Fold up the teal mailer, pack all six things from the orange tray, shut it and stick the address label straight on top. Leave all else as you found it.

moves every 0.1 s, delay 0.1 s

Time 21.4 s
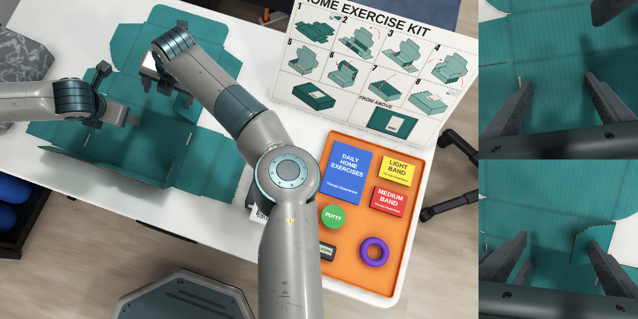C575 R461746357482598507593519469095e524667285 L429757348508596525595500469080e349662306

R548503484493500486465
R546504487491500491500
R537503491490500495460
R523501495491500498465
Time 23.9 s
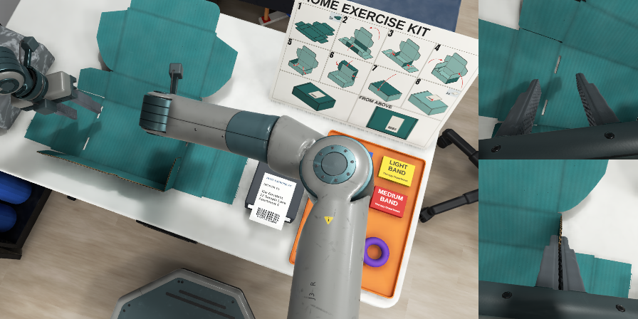C575 R477743345512591540596500471002e542654284 L410744346527596508595472517055e329656290

R494498484522494494500 L463487494489479491500
R494499484522494494500 L465487495489479491500
R494500483522494494500 L468488497489480491500
R494501483522494494500 L474491501488480491500
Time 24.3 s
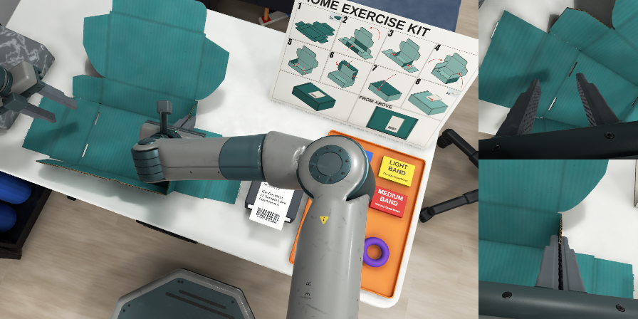C575 R475743340514577562597501477002e542654284 L398740344536593504584466543055e321654280

R495501484521495495500 L482493505487480492500
R496501488516496496500 L490495509486481494500e504499506
L496497511484482496500e510499514
L500498513483482497500
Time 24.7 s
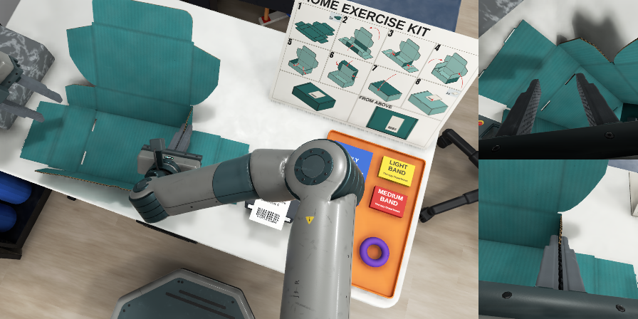C575 R473743335513562577598501482002e538658284 L392738346543590499569468565055e318654277

L503499515483482498500
L506500517483482498500
L509500518483482498500
L510501519482482497500
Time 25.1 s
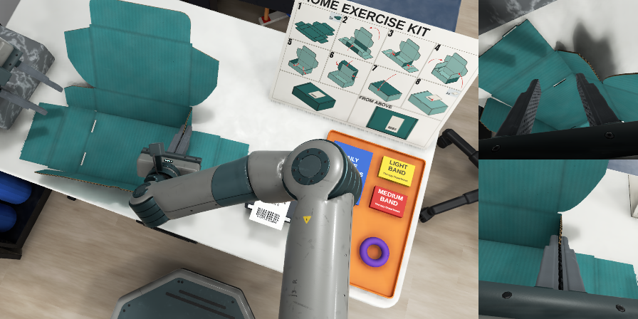C575 R473743335513561578598501483002e537659284 L392738351547588490553480582055e323654283

L511501519482482497500
L511501519483482498500
L511501520483482498500
L511501520483482498500
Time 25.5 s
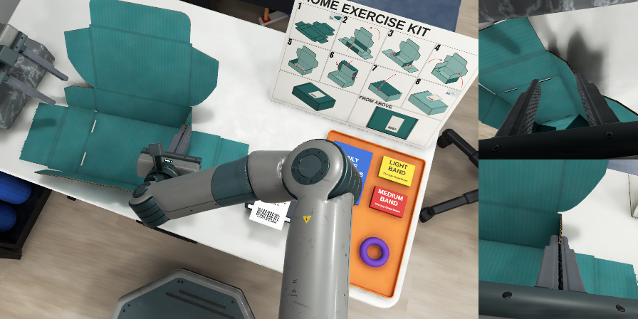C575 R473743335513561578598500483002e537659284 L396739358553583483534497594055e330657291

L510501519484483498500
L508500513488488498500
L505499507
R501498499
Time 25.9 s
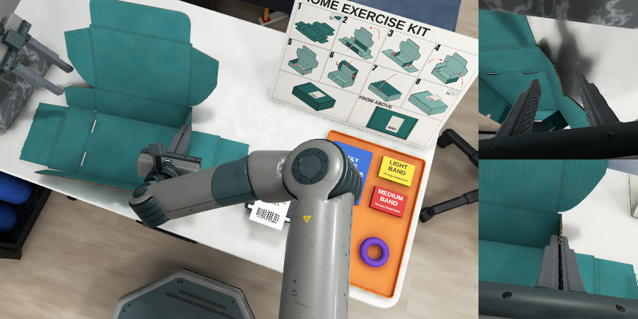C575 R473743335513561578598500483002e537659284 L398740364558578479518513597055e338660298

hold
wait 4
R501499498 L501498498
L501498497
hold
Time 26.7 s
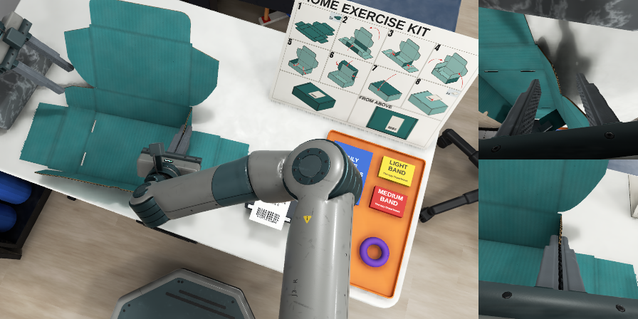C575 R473743335513561578599501483002e538659284 L399740364559578479517514598055e340661299

L501498498
hold
R500499499
hold
L504501497497499500500
L512506494490499498500
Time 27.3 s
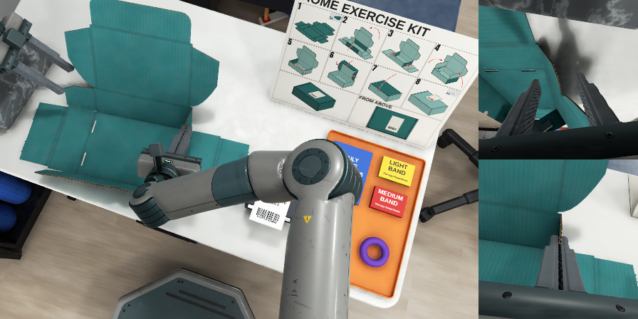C575 R473743335513561578598500483002e538659284 L399739364559578479517514598055e339661299

L519511490483500496500
L524514488479500495500
L527514486478500494475
L529516484478498493500
